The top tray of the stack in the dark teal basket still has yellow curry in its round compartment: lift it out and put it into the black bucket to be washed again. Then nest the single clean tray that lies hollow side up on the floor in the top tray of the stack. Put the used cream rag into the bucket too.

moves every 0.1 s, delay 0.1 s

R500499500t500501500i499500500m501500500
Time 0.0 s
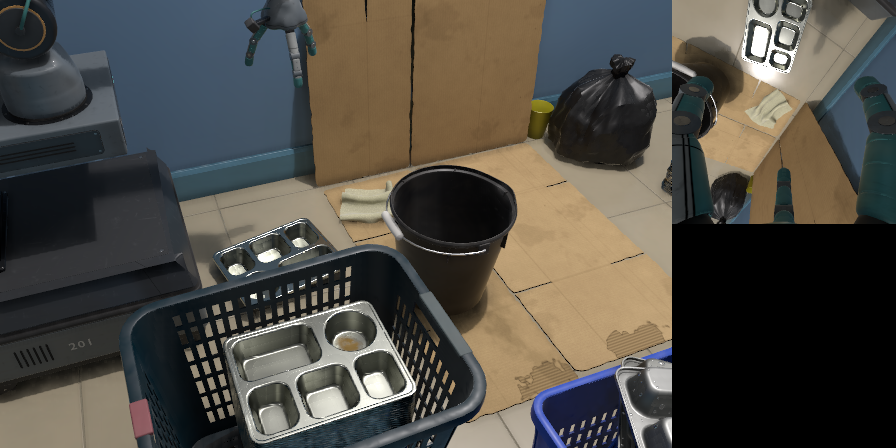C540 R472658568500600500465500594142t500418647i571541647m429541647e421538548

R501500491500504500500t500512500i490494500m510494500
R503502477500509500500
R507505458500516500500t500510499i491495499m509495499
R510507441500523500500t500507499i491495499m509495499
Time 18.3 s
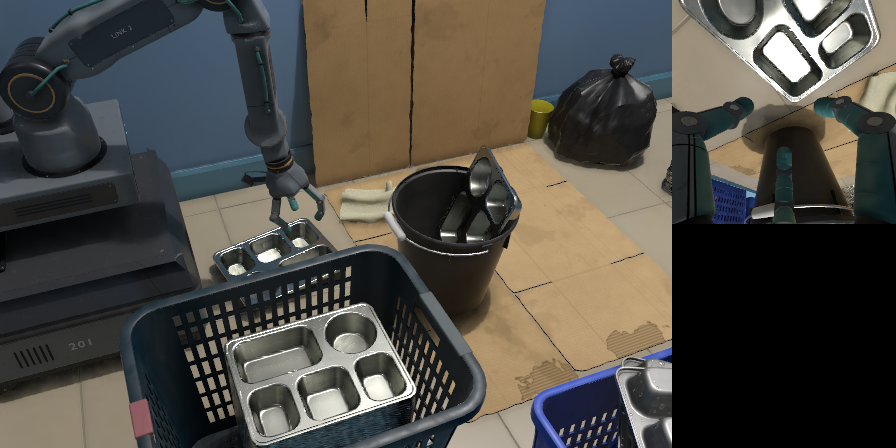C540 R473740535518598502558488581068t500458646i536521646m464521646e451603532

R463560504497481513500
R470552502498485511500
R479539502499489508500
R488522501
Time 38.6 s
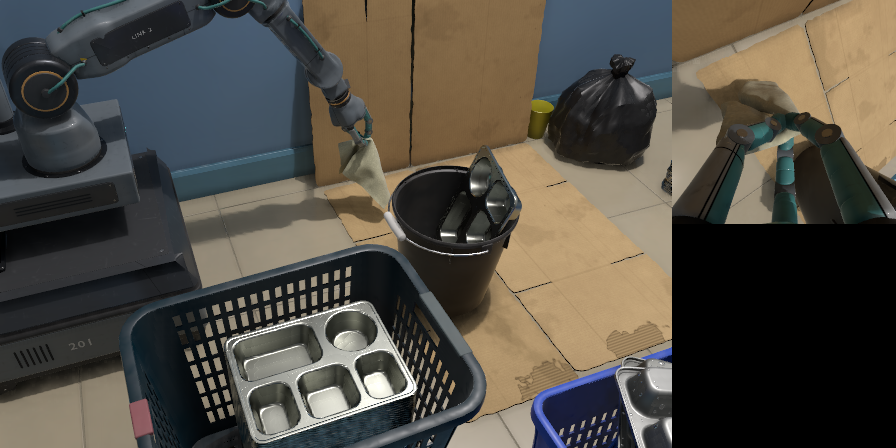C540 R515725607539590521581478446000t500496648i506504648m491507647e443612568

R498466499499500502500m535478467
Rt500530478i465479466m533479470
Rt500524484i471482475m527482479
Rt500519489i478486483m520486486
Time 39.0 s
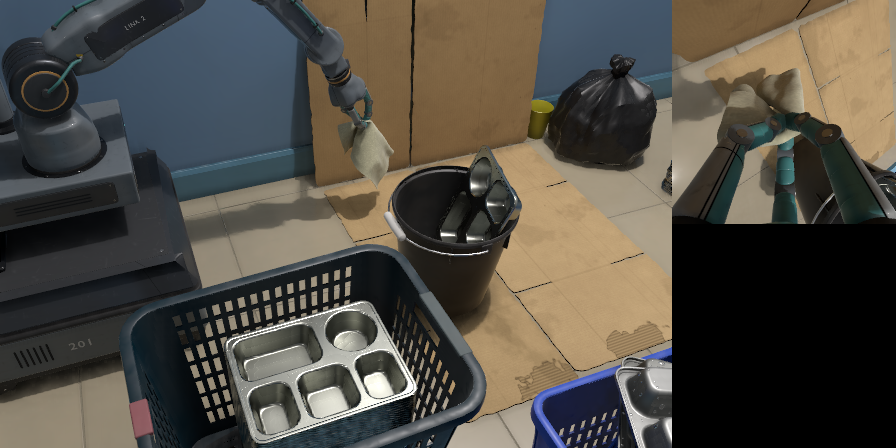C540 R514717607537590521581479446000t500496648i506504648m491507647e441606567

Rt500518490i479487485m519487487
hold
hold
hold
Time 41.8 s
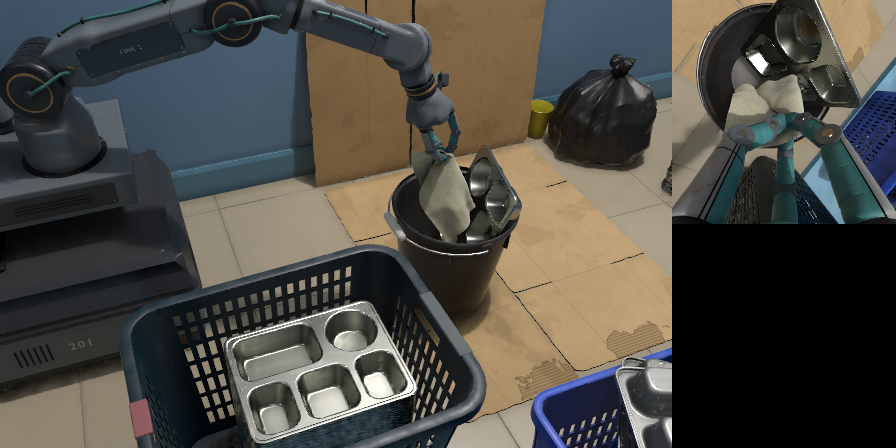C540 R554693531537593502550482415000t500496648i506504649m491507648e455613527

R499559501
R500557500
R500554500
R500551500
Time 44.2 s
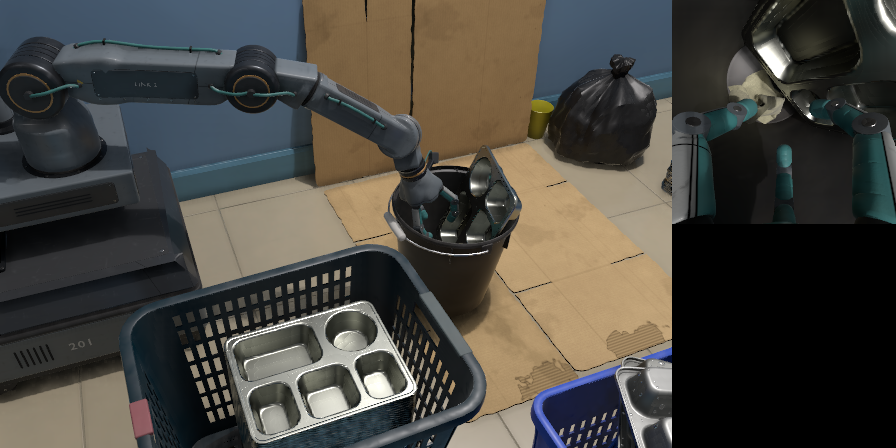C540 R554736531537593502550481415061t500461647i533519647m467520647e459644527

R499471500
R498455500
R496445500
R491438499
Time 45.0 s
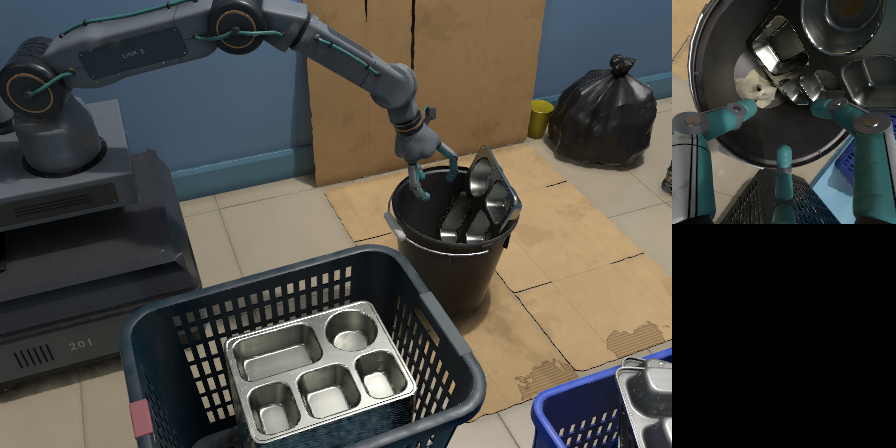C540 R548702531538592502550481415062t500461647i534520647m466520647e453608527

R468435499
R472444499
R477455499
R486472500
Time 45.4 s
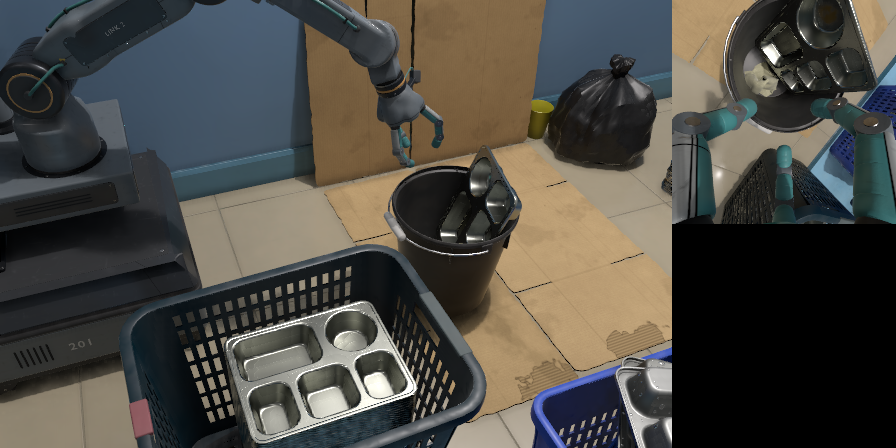C540 R538682530538592502550481415062t500461647i534520647m466520647e444589526

hold
R498496500
hold
hold
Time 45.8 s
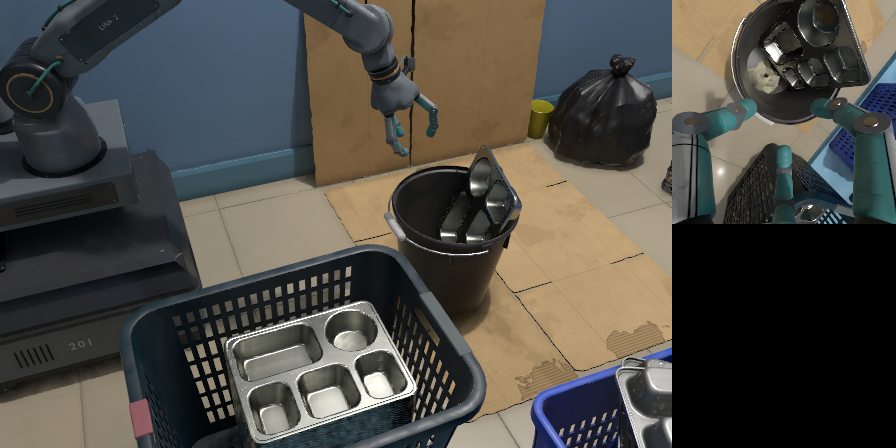C540 R536679530537593502550481415062t500461647i534520647m466520647e442586526

hold
hold
hold
hold
R499500500
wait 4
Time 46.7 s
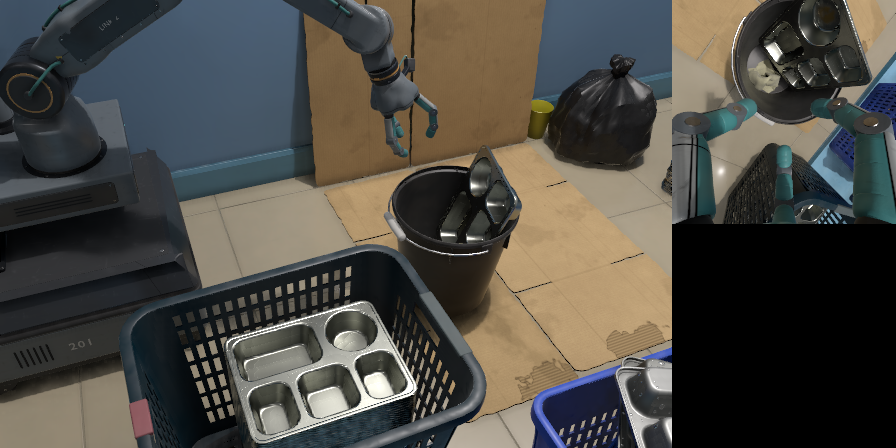C540 R536679530537593502550481415062t500461647i534520647m466520647e442586526

hold
hold
hold
hold
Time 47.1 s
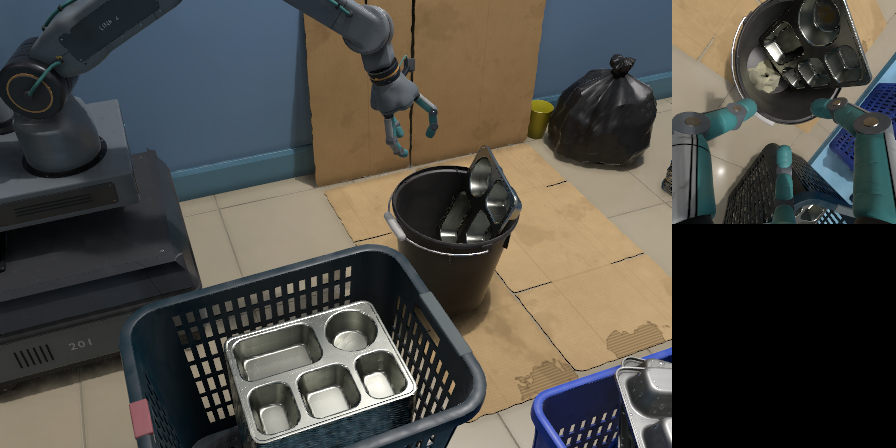C540 R536679530537593502550481415062t500461647i534520647m466520647e442586526

hold
hold
hold
hold
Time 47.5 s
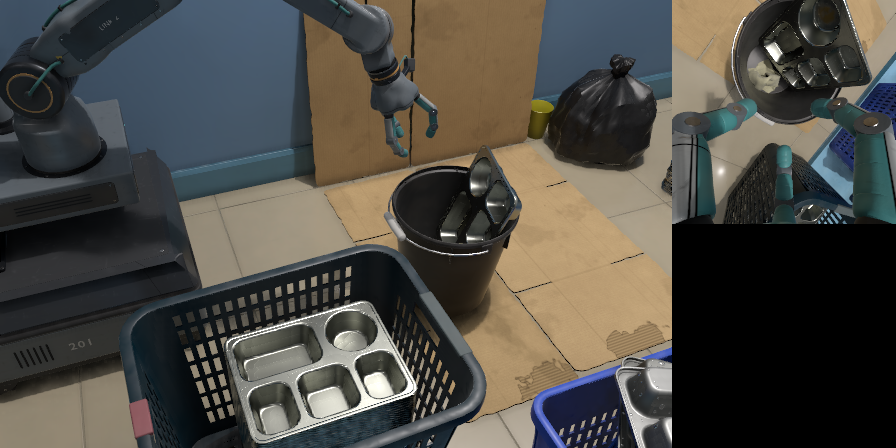C540 R536679530537593502550481415062t500461647i534520647m466520647e442586526

done
